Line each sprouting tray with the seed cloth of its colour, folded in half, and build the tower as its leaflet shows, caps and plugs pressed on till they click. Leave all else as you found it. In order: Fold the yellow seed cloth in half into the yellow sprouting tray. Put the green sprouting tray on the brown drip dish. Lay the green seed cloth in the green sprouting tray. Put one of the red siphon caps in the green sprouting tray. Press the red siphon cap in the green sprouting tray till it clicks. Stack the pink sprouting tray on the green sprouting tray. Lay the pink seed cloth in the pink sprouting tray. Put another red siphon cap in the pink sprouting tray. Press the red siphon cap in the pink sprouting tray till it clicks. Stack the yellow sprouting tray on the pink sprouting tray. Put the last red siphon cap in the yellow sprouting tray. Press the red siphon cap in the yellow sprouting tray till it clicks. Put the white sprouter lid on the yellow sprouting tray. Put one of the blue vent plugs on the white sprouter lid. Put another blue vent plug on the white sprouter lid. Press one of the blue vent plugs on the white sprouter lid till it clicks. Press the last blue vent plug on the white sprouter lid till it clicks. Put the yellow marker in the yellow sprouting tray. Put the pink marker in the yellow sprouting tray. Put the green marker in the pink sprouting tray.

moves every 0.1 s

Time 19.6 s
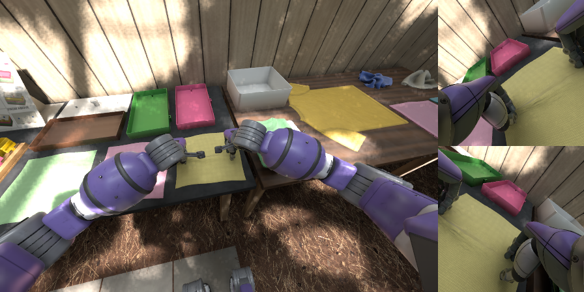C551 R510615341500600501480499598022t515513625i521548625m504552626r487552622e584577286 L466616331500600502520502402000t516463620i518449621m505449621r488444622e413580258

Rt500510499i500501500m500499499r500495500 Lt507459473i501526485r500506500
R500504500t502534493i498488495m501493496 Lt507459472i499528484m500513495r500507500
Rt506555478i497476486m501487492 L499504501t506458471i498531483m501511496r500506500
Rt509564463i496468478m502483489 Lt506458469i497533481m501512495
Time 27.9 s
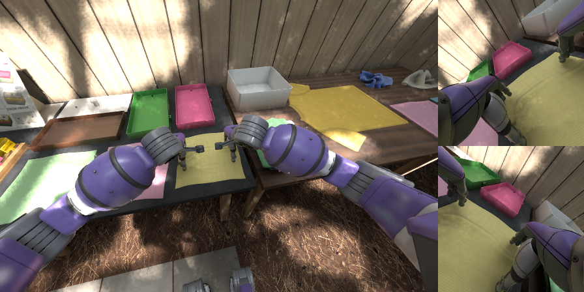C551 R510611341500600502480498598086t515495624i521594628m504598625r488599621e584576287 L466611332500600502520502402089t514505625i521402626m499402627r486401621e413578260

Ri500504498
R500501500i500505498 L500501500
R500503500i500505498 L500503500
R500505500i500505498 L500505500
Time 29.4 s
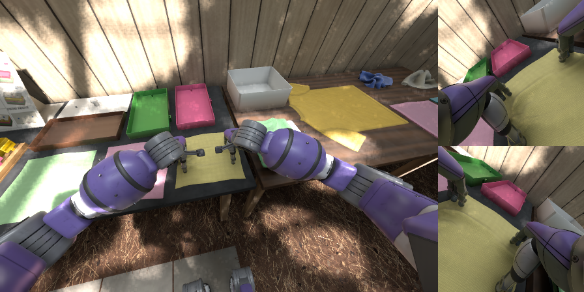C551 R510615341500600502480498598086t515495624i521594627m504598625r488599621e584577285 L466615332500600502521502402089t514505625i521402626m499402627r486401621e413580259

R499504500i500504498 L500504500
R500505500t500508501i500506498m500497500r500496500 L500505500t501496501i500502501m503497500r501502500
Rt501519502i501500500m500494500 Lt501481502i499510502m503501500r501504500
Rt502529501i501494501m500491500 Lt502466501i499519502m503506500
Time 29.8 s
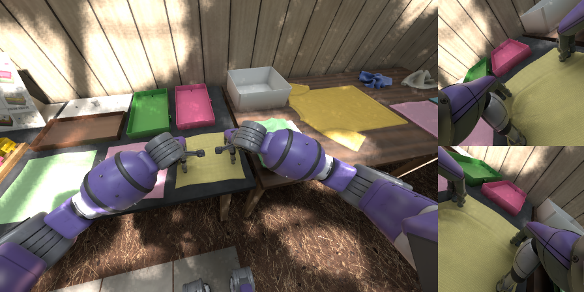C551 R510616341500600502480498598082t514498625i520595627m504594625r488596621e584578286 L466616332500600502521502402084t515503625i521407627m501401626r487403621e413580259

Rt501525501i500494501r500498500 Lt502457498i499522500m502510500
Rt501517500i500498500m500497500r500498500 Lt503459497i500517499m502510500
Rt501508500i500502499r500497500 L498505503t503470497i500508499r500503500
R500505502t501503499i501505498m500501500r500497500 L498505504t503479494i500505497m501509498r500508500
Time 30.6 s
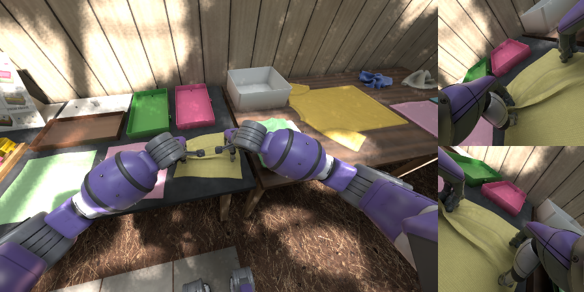C551 R510615341500600502480498598069t515506625i521590628m504590625r488590621e584578286 L466616332500600502521502402022t516466622i520435624m504424625r487426621e414580259

Rt501501500 Lt499507502i501497501r500510500
R500504500t501511500i500497500m500496500r500498500 Lt499510502i501493501m500499500r500500501
Rt501496500i500498499m500502500r500503500 L500502499t499520503i501483502m500490501r500486501
Rt501494499 Lt499528502i500476501m500484501r500482501
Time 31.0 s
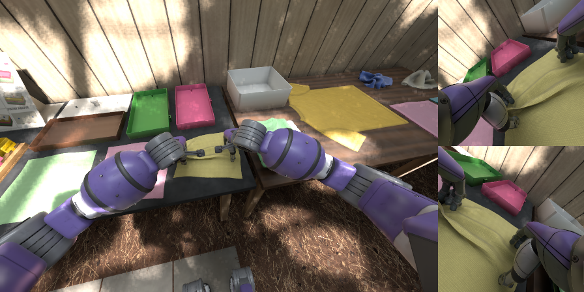C551 R510615341500600501480499598069t515506625i521591626m504589625r488591621e584578286 L466616332500600503521503402038t515475624i521423626m504420625r487423623e414580259

Ri500501499 Lt500528501i500479500m500484500r500482500
Rt501493499 Lt500528499r500487499
Rt501493500 Lt501525497i500496499m500497499
R500504498m500501500 Lt501522497
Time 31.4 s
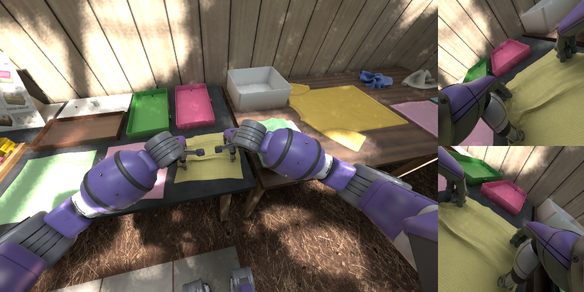C551 R510615341500600501480499598073t515504624i521593625m504592625r488593621e584578286 L466616332500600502521502402077t515500624i521408625m504407625r487407622e414580259

Rt501493500 Lt501516497
L500503499
Rt501492499 L500503499t500500501i500502501r500501500
Rt501491499 L500504499t500481504i499508501m500504501r500507500
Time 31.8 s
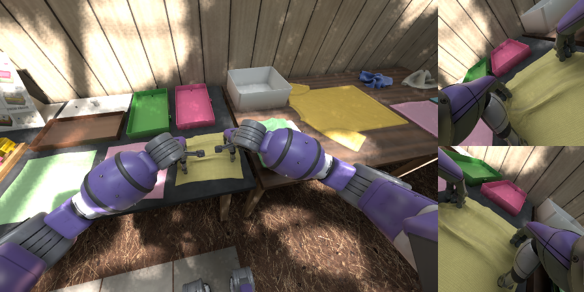C551 R510615341500600501480499598074t515503625i521593625m504592625r488593621e584578286 L466616332500600502521502402088t515511622i521408626m504407625r487407622e414580258

Lt500468503i499515501m500508501
Lt501454499i499521499m500512500
Rt502491499 Lt503447493i500523497m500515498
Lt503456492m500512498r500504500
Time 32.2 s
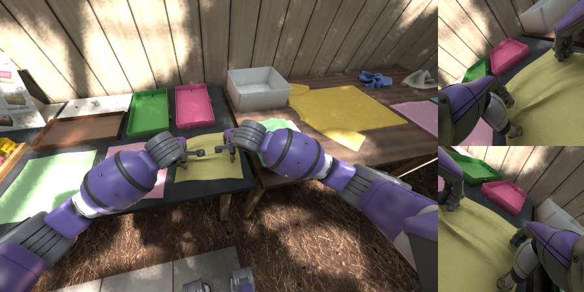C551 R510616342500600502480498598076t515501625i521593625m504592625r488593621e584578286 L466616331500600501520501402036t515477624i520432624m504420624r487414622e414580259

Lt503469493i500509498m500510499r500510500
Rt501497499i500497500m500497500r500497500 Lt501491496i500508498m500513499r500512500
Rt500504500i500495500m500495500r500495500 Lt499506502i500500501m500506501r500506500
Rt500505500i500495500r500495500 Lt498521506i500486503m500496502r500496500
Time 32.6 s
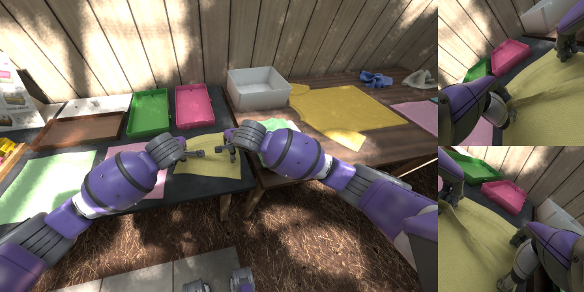C551 R510616341500600501480499598074t515500624i521589625m504590625r488589621e584578286 L466616332500600503520503402012t517460619i521439623m504428624r487424622e414580258

Rt500506500i500496500 Lt498532506i500475503m500487502r500489500
Rt500507500 L500504499t499529504i500475502m500485502
R501505500t501524500i500488500m500494500r500494500 Lt499527502i501478500m500486501
Rt503547492i499475497m500486499 Lt499527500i501491499m500491499
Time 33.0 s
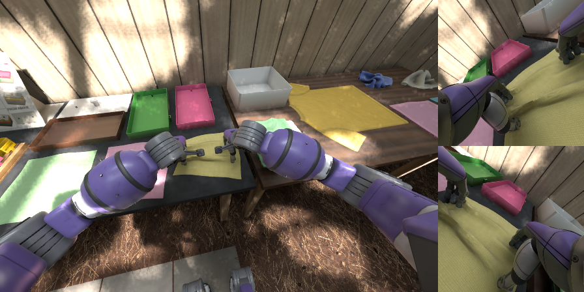C551 R510616341500600501480499598066t514503624i521583625m504587625r488585621e584578286 L466616333500600503521503402051t516478624i521412625m504412626r487414622e414580259

Rt505557486i499470495m501483498r500495500 Lt499528499i500499499
R501504502t505548487m500486498r500494500 L501506497t499528498i500503500m500501499
Rt503521492i500486497m500486498r500490500 Lt499525498m500503500
Rt500499502i500492499m500489500r500485500 L501505496t499516500i500503501m500500501r500501500
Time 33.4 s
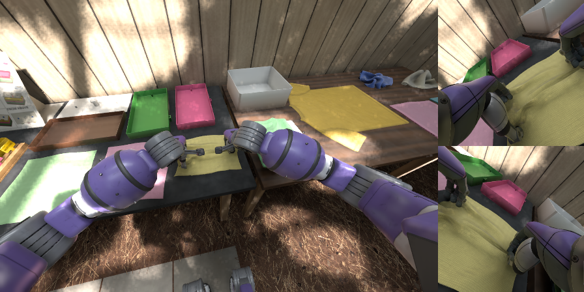C551 R510616341500600502480498598001t517548616i520561623m504567623r488576621e584578285 L466616332500600502521502402068t515495624i521413625m504412625r487414622e414580259

R500503499t499492505i500495500m500493501r500485500 Lt501488500i500510500m500503500r500503500
Rt498489506i500498501r500488500 Lt502463495i499520498m500509499
R500504499t499490505r500491500 L500504498t505443483i499530494m501516497
Rt499492503m500499501 Lt506445481i499526493m501516497r500505500
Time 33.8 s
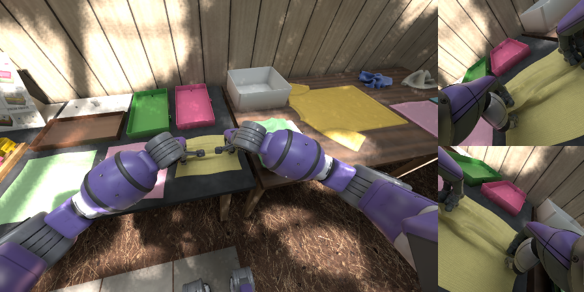C551 R510616342500600502480497598007t516539622i520560624m504563624r488562622e584578286 L466616332500600501520501402028t516469621i520433623m504420624r487416622e414580259

R500505499t500494502r500496500 Lt504470487i500519495m500516498r500510500
Ri501501501 L500502500t501494499i500511497m500513499r500515500
Rt499494502m500500501r500498500 L500502500t500501503i500509499m500507501r500515500
R500505498499499500500 L500503500t499505505i500506500r500512500
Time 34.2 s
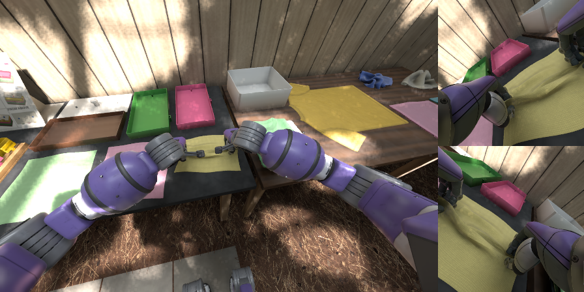C551 R510616342500600503480497598008t516537622i521558624m504562624r488557622e584578285 L466616332500600502521502402000t517451616i520440623m504435623r487433622e414580258

Rr500499500 L500504500t498511506i500502501m500500502r500508500
Rr500499500 Lt498511505i500501501r500505500
Rt499494502 Lt499508503m500500501r500504500
R500505498 L501505499t499506502
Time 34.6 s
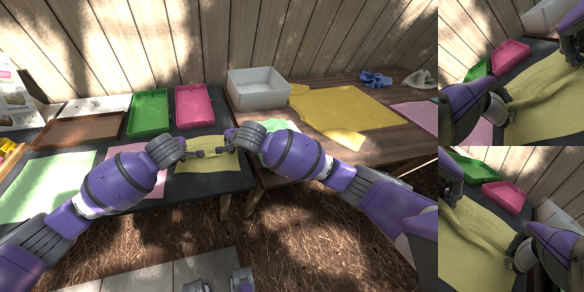C551 R510616342499600503479497598008t516537622i521559624m504562624r488557622e584578285 L466616332500600503521503402008t516462622i520441624m504436624r487440622e413580258

Rm500500501 Li501499501m500499501r500502500
Rr500499500 Lt500505502
Lr500501500
Li500498501
Rm500499500 Lr500501500
Lt499506502
hold
Rt499491502i500505501m500504501r499505501 L501505499t499510502i501494501m500496501r500496500
Rt499483502i500514501m500512501r499516501 Lt499518502i501485501m500489501r500487500
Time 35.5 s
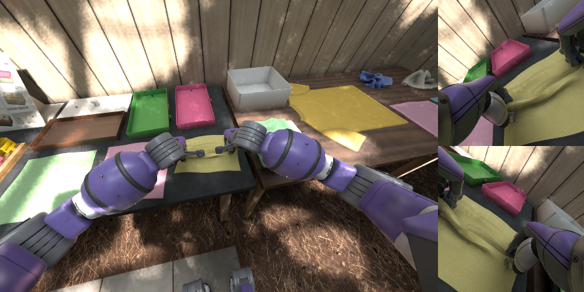C551 R510616342499600503479497598008t516537623i521559625m504562625r488556622e584578285 L466616332500600503521503402008t516462622i520442624m504436624r487441622e414580258

R500504498t499477502i500520501m500517501r500521500 L501504499t499524502i501479501m500484501r500479500
Rt499476502i500520501m500518501r501515499 Lt500525502i500479501m500484501
Rt500476501i500516500m500515500r501512499 Lt500525501i500483500m499488500r500489499
R501505498t500477501i500507500m500510500 L500505498t500524501m499492500
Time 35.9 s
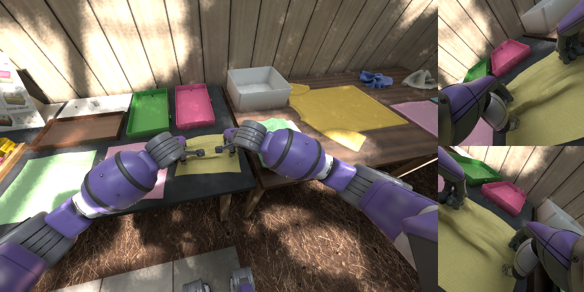C551 R510616342499600502479498598040t515525623i521580626m504579625r488577622e584578285 L466616332500600503521503402040t515475623i521420625m504420625r487421622e414580258

Rt500477500i500501500m500507500 Lt500524500i500499500r500498500
Rt500478500i500498500m500499500 L501504497t500523501i500503501
Rt500478500m500497500 Lt500522500m500502500
Rt500488501i500498500m500499500r500499500 Lt500500501i500504500r500503500
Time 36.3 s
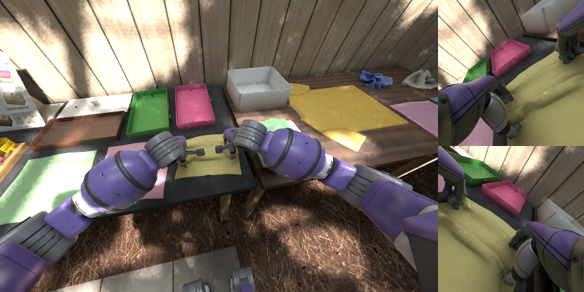C551 R510615342499600502479498598054t515513624i521581625m504582625r488581622e584578285 L466616333500600502521502402054t515487624i521419626m504417625r487419622e414580259

Rt501518498i500488498m500495499r500497500 Lt502476496i500513498m501507499
R501505496t503539490i499478496m500490498 Lt504456487i499523495m501512498
Rt505548483i499473493m500486497r500497500 L499504499t505453482i499524494m501513497r500502500
R500503502t500490501i500510501m500502501r500502500 L499502502t503470488m500513498r500507500
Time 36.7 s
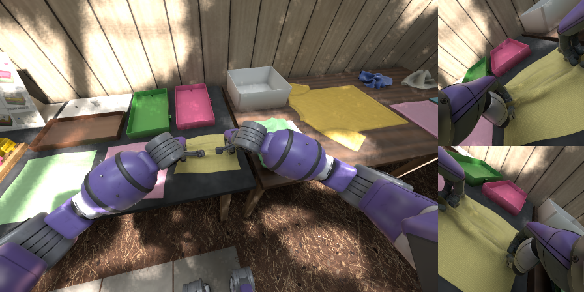C551 R510616341499600502479498598004t518548616i520562622m504572623r488578622e584578285 L466616332500600502520502402002t517450614i520438622m505428623r487422622e414580258

Rt498465507i501520503m500507502 L500502500t500495500i500508499m500510499r500511500
R500500500t497455508i501524503m500511503 L500500500t500502504i500506500m500505501r500511500
Rt498476502i501518501m500509502 Lt500501503i500508499m500504501r500508500
Rt499484500i500502500m500502500 Lt500498501i500510498m500504501r500506500
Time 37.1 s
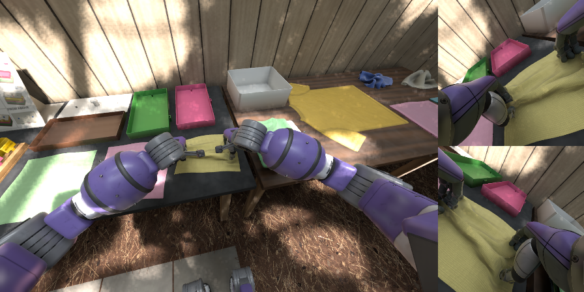C551 R510615342499600502479498598057t515513624i521587625m504583626r488580622e584578285 L466616332500600502520502402000t517452618i521439624m504436623r487435622e414580258

Rt499489500i500496500m500499500 Lt500495498i500510497m500505499r500505500
Ri500493500m500497500 Lt500494498i500510497r500504500
Rt499493500m500498500 Lt500496499i500509497m500503499r500503500
Lt499500501i500507498m500501500
Rt500495500 Lt499504503i500504499m500500501
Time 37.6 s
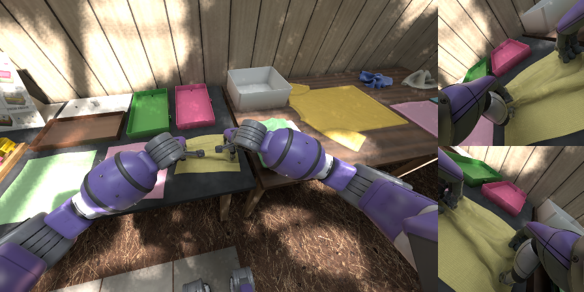C551 R510615342499600502479498598056t515509624i521580625m504580626r488580622e584578286 L466616332500600502521502402000t517452618i521439624m504438623r487439622e414580258

Rt500496500 Lt499507504i500502500m500499501r500501500
R501504498 Lt499507503
Rt500497500 Lt499505502r500502500
Rt500498500 Lt499504501
Lt500503501i500500501
Rt500499500 Lt500504501
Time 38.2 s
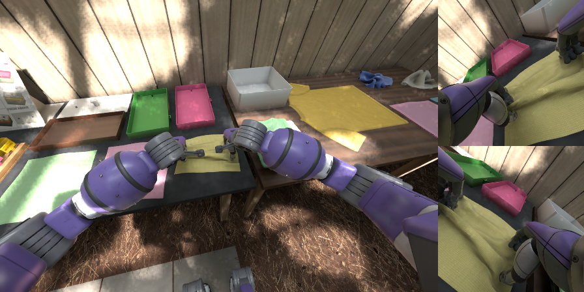C551 R510615341499600501479498598055t515510624i521580625m504580626r488580622e584578286 L466616332500600503521503402006t515460623i521440625m504438624r487442622e414580258

Li500499500m500499501
Rt500499500
Rt500500501
hold
Rt500499500r500499500
Rt500504500i500495500m500495500r500495500 Lt500498500i500502500m500501500
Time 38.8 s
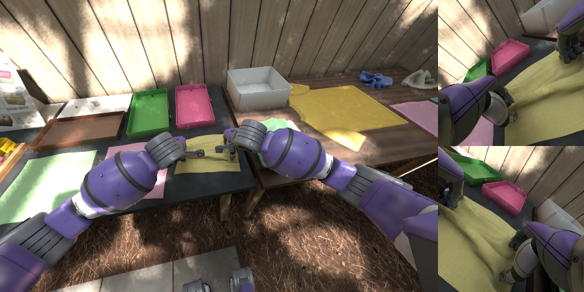C551 R510615341499600501479499598054t515511625i521580625m504580626r488580622e584578286 L466616332500600502521502402009t516462623i521439625m504437625r487442622e414580259

R500503499 Lt500494498i500504499m500502499
Rt500505500i500495500m500495500r500495500 L501503500
Rt500505500i500495500m500494500r500495500
Ri500495500m500494500r500495500 Lm500501500
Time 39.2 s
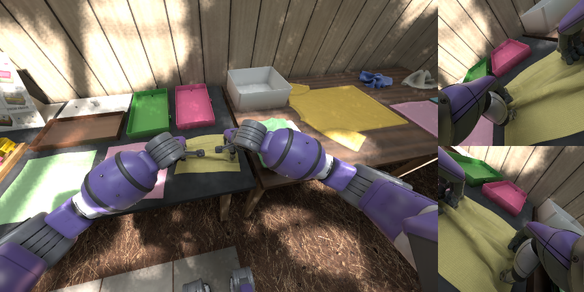C551 R510615341500600501479499598046t514512625i521573625m504574626r488573622e584578286 L466616332500600503521503402002t516457621i521441624m504439624r487442622e414580259

Ri500495500m500494500r500495500
Rt501506500i500495500m500494500r500495500 L501503499
Ri500495500m500494500r500495500
Rt501507500i500495500m500494500r500495500
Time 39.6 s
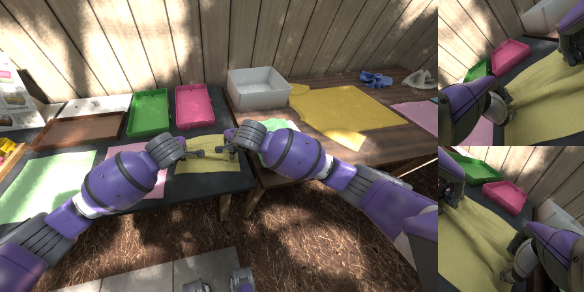C551 R510615341500600501479499598039t514513625i521567625m504567626r488567622e584578286 L466616332500600503521503402002t515457621i521441624m504439624r487442622e414580258

Rt501502499i500495500m500494499r500495500
Ri500495500m500494499r500495500
Ri500495500m500494500r500495500
Ri500495500m500495500r500495500
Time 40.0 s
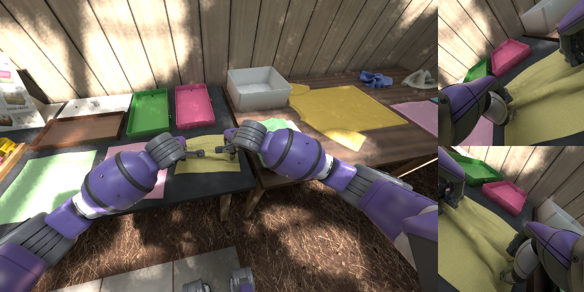C551 R510615341500600502479498598035t515512624i521563626m504562626r488562622e584578285 L466616332500600503521503402002t515457621i521441624m504439624r487442622e414580258

Ri500494500m500495500r500495500
R501503499i500494500m500494500r500495500
Rt500501501i500494500m500494500r500495500
Ri500493499m500493499r500495500
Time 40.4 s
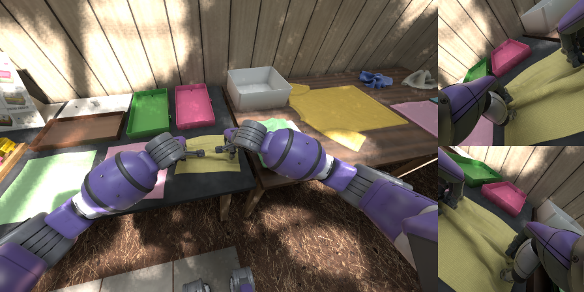C551 R510615342499600502479497598028t515515624i521556626m504558627r488555622e584578285 L466616332500600503521503402002t515457621i521441624m504439624r487442622e414580258

R501504498i500493499m500498498r500495500
Ri500493499m500500499r500495500
Rr500495500
Rt500506499m500500501
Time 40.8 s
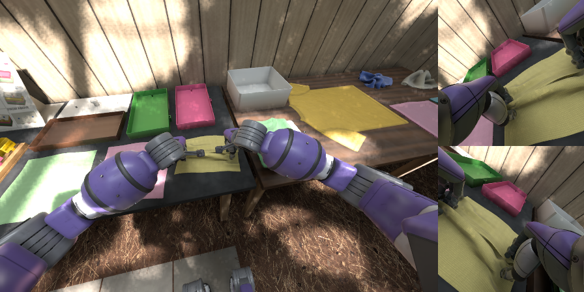C551 R510615341499600502479498598022t515516625i521550625m504557625r488550622e584578285 L466616332500600503521503402002t515457621i521441624m504439624r487442622e414580258

Rt500511499i499498499m500497500
R501503500t500516498i499495498m500496499r500498500
Rt501515498i499495498m500495498
Rt501512498i500495498m500495498
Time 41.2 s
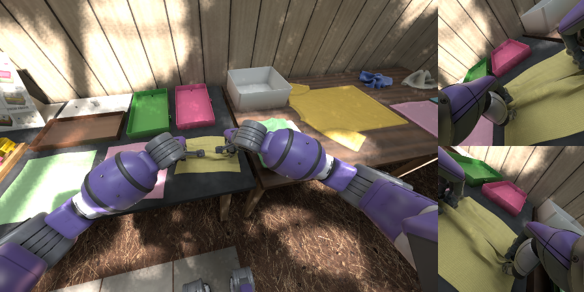C551 R510615341499600502479498598008t515527624i520547624m504553624r488547622e584578285 L466616332500600503521503402002t515457621i521441624m504439624r487442622e414580258

Rt501510498i500495498m500496499
hold
Rt500509499i499494498m500497500
R500503499
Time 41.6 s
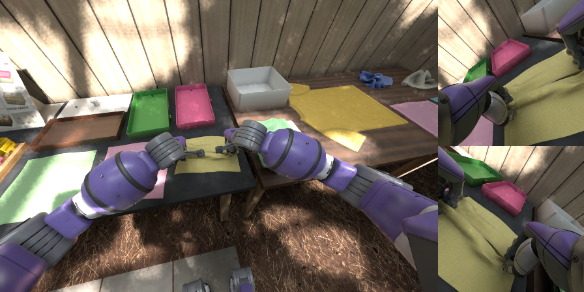C551 R510615341499600502479498598005t516529624i521546624m504551624r488547622e584578285 L466616332500600503521503402002t515457621i521441624m504439624r487442622e414580258

Rm501497500
Rt501511498m501496499
Rm501495499
L501504499
hold
L501503499
R501503499
hold
hold
Rt501511497
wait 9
R501504499
hold
R501503499
hold
hold
hold
hold
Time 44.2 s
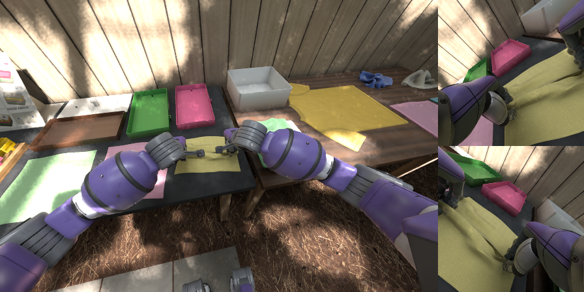C551 R510615341499600502479498598003t515529624i521546624m505549625r488547622e584578285 L466616332500600503521503402002t515457621i521442624m504439624r487442622e414580258

R500500499 L501499499
R500497499 L501496498
R500495500 L500494499
R501493500 L499492500
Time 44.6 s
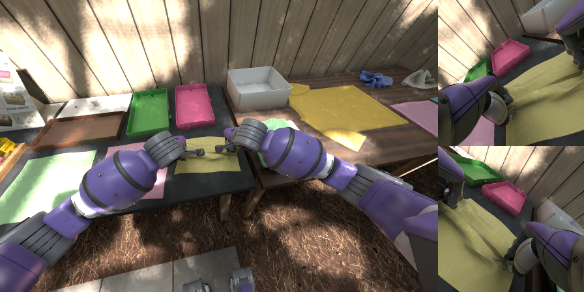C551 R510614341500600502479498598002t515530624i521545624m505548625r488547622e584577286 L466614332500600502521502402002t515457621i521442624m504439624r487442622e414580259

R501492500 L500492501
R500492500 L500492501
R500492500 L500492500
R500493500 L500493500
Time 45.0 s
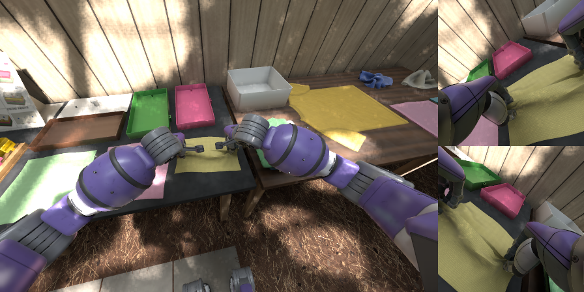C551 R510610341499600502479498598002t515530624i521545624m505548625r488547622e584576286 L466611332500600502520502402002t515457621i521442624m504439624r487442622e413579260

R500493500 L500493500
R500493500 L500493500
R500493500 L500493500
R500493500 L500493500
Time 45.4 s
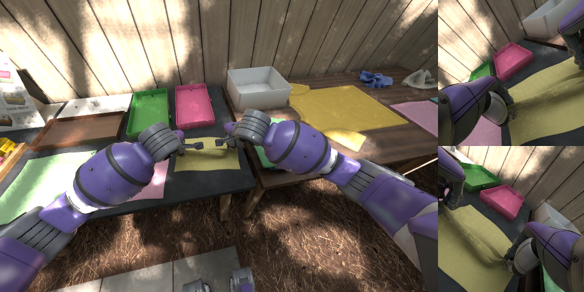C551 R510608341500600502479498598002t515530624i521545624m505548625r488547622e584576287 L466608332500600502520502402002t515457621i521442624m504439624r487442622e413578261

R500493500 L500493500
R500493501 L500493500
hold
R500499500 L500499500
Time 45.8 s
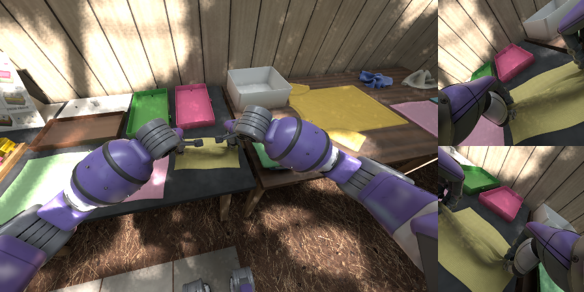C551 R510605341500600502479498598002t515530624i521545624m505548625r488547622e584575288 L466605332500600502520502402002t515457621i521442624m504439624r487442622e413577261

R500500499
hold
hold
hold
R500493500 L500493500
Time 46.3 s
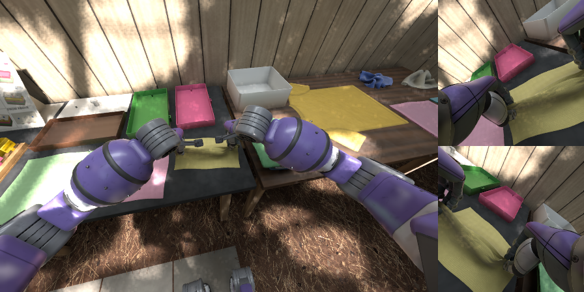C551 R510605341500600502479498598002t515530624i521545624m505548625r488547622e584575288 L466606332500600502520502402002t515457621i521442624m504439624r487442622e413578261

R500486500 L500486500
R500483500 L500482500
R500484500 L500483500
R500483501 L500483500e499492508
